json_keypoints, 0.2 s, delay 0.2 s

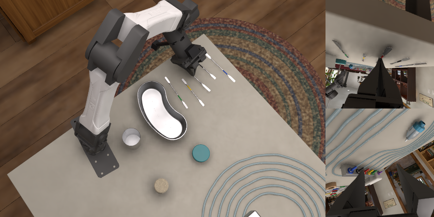R 299 -305 106, 67 8 -73, 17 95 26, 75. L 428 347 13, 19 -70 -69, 97 26 1, 1. Camera 127 26 992, 16 26 -95, 86 -50 1
{"right": {"points": [218.3, -314.4, 193.7, 291.2, -349.8, 93.2, 307.1, -259.4, 117.8]}, "left": {"points": [404.7, 430.2, 96.1, 438.1, 349.5, 13.1, 417.5, 344.0, 12.9]}}

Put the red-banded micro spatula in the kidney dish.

{"left": {"points": [400.0, 428.5, 111.5, 429.5, 346.8, 28.1, 410.1, 341.9, 28.4]}}
